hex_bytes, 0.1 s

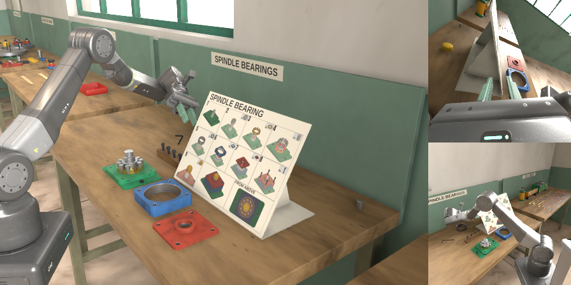R -86 408 1239, 32 43 -85, -70 -50 -51, 30. Base. Camera 576, -1 37 93, 100 2 0

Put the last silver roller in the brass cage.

802802804800800800BAE87273186B
